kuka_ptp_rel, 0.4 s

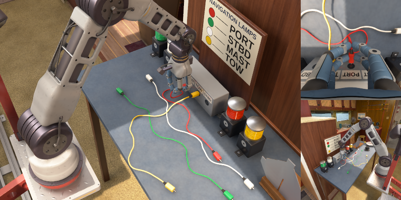R joints -9 30 108 0 43 -82, 810 82 58, -1 0 -100, -2 100 0, 0, tips 18 -6 147, 18 9 147, -18 13 145, -18 -11 145. Torso joints 391. Base. Camera 238 -765 1100, 32 60 -74, 87 -48 -2

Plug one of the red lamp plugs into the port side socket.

PTP_REL {A1 0.29, A2 1.23, A3 -2.34, A4 0.09, A5 1.64, A6 -1.15}
